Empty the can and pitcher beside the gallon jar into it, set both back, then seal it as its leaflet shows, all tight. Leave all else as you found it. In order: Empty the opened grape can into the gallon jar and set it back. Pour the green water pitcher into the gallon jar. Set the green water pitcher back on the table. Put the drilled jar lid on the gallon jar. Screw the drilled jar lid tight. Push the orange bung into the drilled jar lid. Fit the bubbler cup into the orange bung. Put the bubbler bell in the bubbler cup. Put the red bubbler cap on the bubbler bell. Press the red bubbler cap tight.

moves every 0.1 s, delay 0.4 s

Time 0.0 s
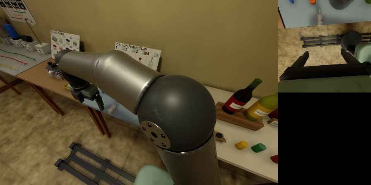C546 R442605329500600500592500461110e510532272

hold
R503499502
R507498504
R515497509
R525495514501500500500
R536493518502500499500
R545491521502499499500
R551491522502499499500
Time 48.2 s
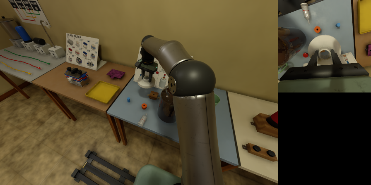C546 R512611386500600501418499557040e529542299

R539473466499500499500
R540482467
R535492471
R529500477
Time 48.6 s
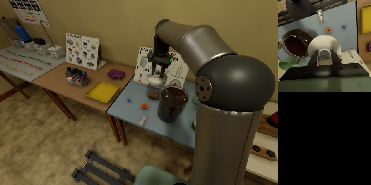C546 R526593372500600501418499557040e536531284

R523510484
R517517489
R510517494
R504512497
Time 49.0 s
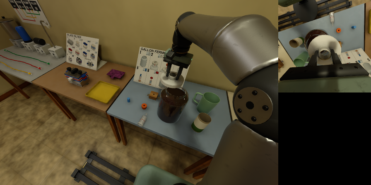C546 R542586358500600500418500557040e542525269

R501506499
R500503500
hold
hold
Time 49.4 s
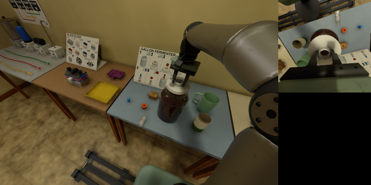C546 R549593354501600500418500557040e543523264

hold
hold
hold
R499502500
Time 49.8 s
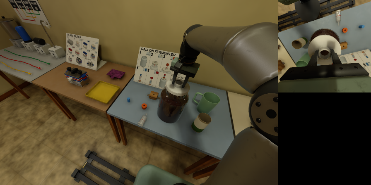C546 R549594354501600500418501557040e543523264

R499505500500500501500
R500507500
R501508500
R500507500
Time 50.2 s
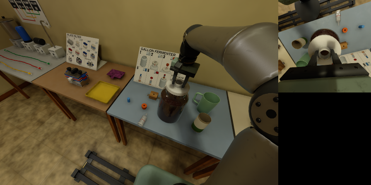C546 R549594354501600500418500557040e543523264

R500506500
R500505500
R500504500
hold
